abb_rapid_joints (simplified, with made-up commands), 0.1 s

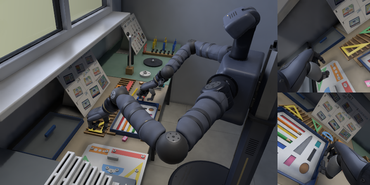R joints 82 30 -101 116 38 -68 84, 493 -16 40, 2 6 -100, 96 28 3, 8, tips 18 31 106, 18 64 108, 6 44 74, -10 40 66, -22 39 59. L joints 61 84 -61 116 59 -67 52, 500 420 131, 0 0 -100, -96 -27 0, 16, tips 15 -25 124, 15 -69 125, 6 -43 74, -10 -40 66, -21 -39 59. Torso joints 555. Base. Camera -28 1054 816, 40 -75 -52, -87 -49 3
T_ROB_R: MoveAbsJ [81.9,30.2,-101.0,116.1,37.9,-68.1,83.6], v10, fine, tool0;
T_ROB_R: g_MoveTo 7.9;
T_ROB_R: Set_thumb [17.8,30.8,106.2];
T_ROB_R: Set_index [17.6,63.8,108.0];
T_ROB_R: Set_middle [6.3,43.5,73.9];
T_ROB_R: Set_ring [-10.0,40.2,66.2];
T_ROB_R: Set_little [-21.6,38.6,59.4];
T_ROB_L: MoveAbsJ [61.4,83.9,-61.1,116.1,59.2,-67.2,52.4], v10, fine, tool0;
T_ROB_L: g_MoveTo 16.0;
T_ROB_L: Set_thumb [15.3,-25.2,124.2];
T_ROB_L: Set_index [15.4,-68.9,125.4];
T_ROB_L: Set_middle [6.1,-43.5,74.3];
T_ROB_L: Set_ring [-9.5,-40.1,66.1];
T_ROB_L: Set_little [-20.8,-38.8,59.5];
Set_torso [555.3];
Set_base [0.0,0.0,0.0];

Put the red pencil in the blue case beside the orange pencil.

T_ROB_R: MoveAbsJ [81.6,37.8,-102.2,117.0,32.4,-62.3,80.7], v400, fine, tool0;
T_ROB_R: Set_thumb [17.4,30.7,106.4];
T_ROB_R: Set_index [17.4,63.8,108.0];
T_ROB_R: Set_middle [6.2,43.8,74.0];
T_ROB_R: Set_ring [-10.0,40.3,66.4];
T_ROB_R: Set_little [-21.4,38.9,59.7];
T_ROB_L: MoveAbsJ [61.4,83.8,-61.1,116.1,59.1,-67.3,52.4], v10, fine, tool0;
T_ROB_L: g_MoveTo 15.5;
T_ROB_L: Set_thumb [15.0,-24.9,123.9];
T_ROB_L: Set_index [15.2,-68.5,125.0];
T_ROB_L: Set_middle [5.7,-43.7,73.8];
T_ROB_L: Set_little [-21.0,-39.2,59.5];
